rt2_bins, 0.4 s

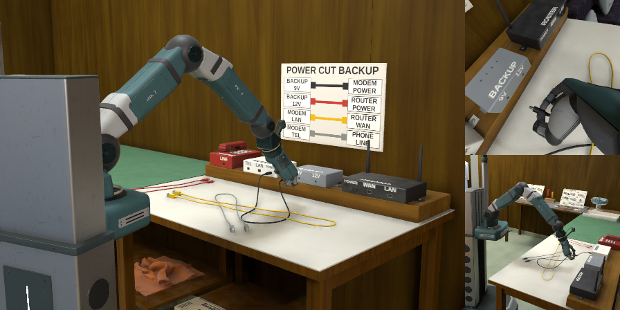R 711 -215 74, 67 38 -64, -13 -79 -60, 0, tips 17 35 106, 19 55 108, 7 45 63. Base. Camera -864 -817 453, 88 44 -17, 45 -89 -1

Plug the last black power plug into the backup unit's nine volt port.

0 160 124 120 145 145 106 255 128 128 128 128 128 128 128 128 128 128 128 128
